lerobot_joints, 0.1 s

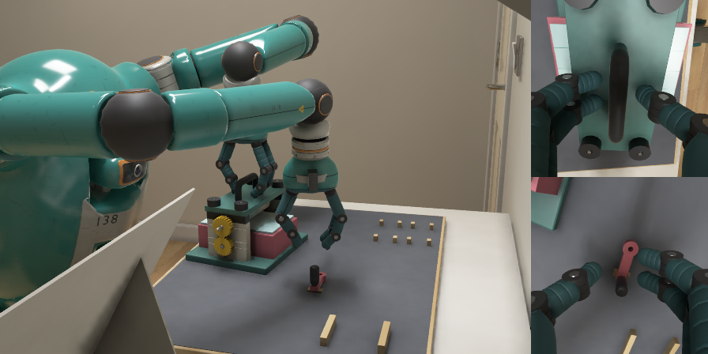R joints 115 37 -77 82 97 -85 43, 526 14 892, -2 7 -100, 89 45 2, 30, tips 0 -24 146, 12 23 147, -12 24 147. L joints 122 64 -78 130 -75 84 -89, 361 101 939, 0 0 -100, -100 2 0, 29, tips 0 23 146, 12 -23 147, -12 -23 147. Torso joints 400. Base. Camera 898 -932 1285, -42 87 -27, 90 43 -2
{"right_j1.pos": 114.8, "right_j2.pos": 37.0, "right_j3.pos": -77.2, "right_j4.pos": 82.2, "right_j5.pos": 97.4, "right_j6.pos": -85.0, "right_j7.pos": 42.9, "right_grip.pos": 24, "right_thumb_x.pos": 0.0, "right_thumb_y.pos": -24.1, "right_thumb_z.pos": 145.7, "right_index_x.pos": 11.5, "right_index_y.pos": 23.2, "right_index_z.pos": 146.8, "right_middle_x.pos": -11.5, "right_middle_y.pos": 23.6, "right_middle_z.pos": 146.7, "left_j1.pos": 121.9, "left_j2.pos": 63.6, "left_j3.pos": -78.3, "left_j4.pos": 129.9, "left_j5.pos": -74.7, "left_j6.pos": 84.2, "left_j7.pos": -88.9, "left_grip.pos": 23, "left_thumb_x.pos": 0.0, "left_thumb_y.pos": 23.0, "left_thumb_z.pos": 145.6, "left_index_x.pos": 11.5, "left_index_y.pos": -23.1, "left_index_z.pos": 146.6, "left_middle_x.pos": -11.5, "left_middle_y.pos": -22.8, "left_middle_z.pos": 146.6, "t1.pos": 400.0, "forward.pos": 0.0, "left.pos": 0.0, "turn_left.pos": 0.0}

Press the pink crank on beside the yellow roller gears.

{"right_j1.pos": 116.6, "right_j2.pos": 34.2, "right_j3.pos": -79.7, "right_j4.pos": 78.7, "right_j5.pos": 96.5, "right_j6.pos": -86.2, "right_j7.pos": 41.5, "right_grip.pos": 24, "right_thumb_x.pos": 0.0, "right_thumb_y.pos": -24.3, "right_thumb_z.pos": 145.9, "right_index_x.pos": 11.5, "right_index_y.pos": 23.7, "right_index_z.pos": 146.8, "right_middle_x.pos": -11.5, "right_middle_y.pos": 23.9, "right_middle_z.pos": 146.8, "left_j1.pos": 121.1, "left_j2.pos": 63.2, "left_j3.pos": -79.0, "left_j4.pos": 130.2, "left_j5.pos": -76.2, "left_j6.pos": 83.6, "left_j7.pos": -88.5, "left_grip.pos": 25, "left_thumb_x.pos": 0.0, "left_thumb_y.pos": 24.6, "left_thumb_z.pos": 146.4, "left_index_x.pos": 11.5, "left_index_y.pos": -22.9, "left_index_z.pos": 146.7, "left_middle_x.pos": -11.5, "left_middle_y.pos": -23.9, "left_middle_z.pos": 147.2, "t1.pos": 400.0, "forward.pos": 0.0, "left.pos": 0.1, "turn_left.pos": 0.0}
